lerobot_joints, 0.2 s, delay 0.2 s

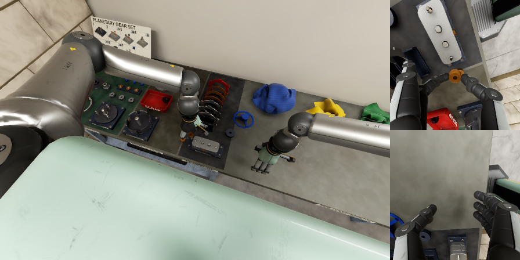R joints 80 40 -117 110 -61 -18 -23, 414 -199 934, 0 0 -100, -100 0 0, 73, tips 0 -46 145, 23 45 147, 0 45 147, -23 45 147. L joints 79 35 -106 113 -73 -18 139, 418 148 978, 1 0 -100, -89 45 -1, 20, tips 0 20 144, 23 -84 143, 0 -18 145, -23 -84 143. Torso joints 929. Base. Head 19 62. Camera 117 21 1636, 44 15 -88, 33 -95 0
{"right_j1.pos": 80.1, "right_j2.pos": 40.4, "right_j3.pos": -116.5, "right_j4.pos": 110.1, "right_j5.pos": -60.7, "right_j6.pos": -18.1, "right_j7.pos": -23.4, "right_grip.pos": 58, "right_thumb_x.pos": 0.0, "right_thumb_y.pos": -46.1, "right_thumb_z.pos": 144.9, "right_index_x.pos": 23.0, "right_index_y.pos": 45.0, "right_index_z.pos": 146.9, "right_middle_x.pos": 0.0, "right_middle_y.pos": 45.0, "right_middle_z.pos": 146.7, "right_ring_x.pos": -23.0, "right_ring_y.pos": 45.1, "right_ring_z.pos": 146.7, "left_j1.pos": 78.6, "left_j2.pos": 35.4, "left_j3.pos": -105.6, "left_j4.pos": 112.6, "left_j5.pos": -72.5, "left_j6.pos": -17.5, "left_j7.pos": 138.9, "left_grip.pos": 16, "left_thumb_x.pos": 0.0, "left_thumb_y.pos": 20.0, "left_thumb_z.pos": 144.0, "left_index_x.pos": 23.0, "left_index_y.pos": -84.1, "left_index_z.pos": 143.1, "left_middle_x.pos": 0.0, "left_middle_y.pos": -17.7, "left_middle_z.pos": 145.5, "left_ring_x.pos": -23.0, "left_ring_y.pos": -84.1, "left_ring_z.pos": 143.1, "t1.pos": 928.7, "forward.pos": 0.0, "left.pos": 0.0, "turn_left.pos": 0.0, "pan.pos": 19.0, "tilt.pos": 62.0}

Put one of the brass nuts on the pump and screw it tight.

{"right_j1.pos": 80.1, "right_j2.pos": 40.4, "right_j3.pos": -116.5, "right_j4.pos": 110.1, "right_j5.pos": -60.7, "right_j6.pos": -18.2, "right_j7.pos": -23.4, "right_grip.pos": 59, "right_thumb_x.pos": 0.0, "right_thumb_y.pos": -46.5, "right_thumb_z.pos": 144.9, "right_index_x.pos": 23.0, "right_index_y.pos": 45.4, "right_index_z.pos": 146.9, "right_middle_x.pos": 0.0, "right_middle_y.pos": 45.4, "right_middle_z.pos": 146.7, "right_ring_x.pos": -23.0, "right_ring_y.pos": 45.5, "right_ring_z.pos": 146.7, "left_j1.pos": 76.8, "left_j2.pos": 31.5, "left_j3.pos": -103.5, "left_j4.pos": 110.6, "left_j5.pos": -74.3, "left_j6.pos": -18.2, "left_j7.pos": 161.6, "left_grip.pos": 4, "left_thumb_x.pos": 0.0, "left_thumb_y.pos": 9.4, "left_thumb_z.pos": 140.2, "left_index_x.pos": 23.0, "left_index_y.pos": -87.8, "left_index_z.pos": 140.3, "left_middle_x.pos": 0.0, "left_middle_y.pos": -2.2, "left_middle_z.pos": 139.8, "left_ring_x.pos": -23.0, "left_ring_y.pos": -88.3, "left_ring_z.pos": 140.2, "t1.pos": 929.3, "forward.pos": 0.0, "left.pos": 0.1, "turn_left.pos": 0.0, "pan.pos": 19.0, "tilt.pos": 62.0}
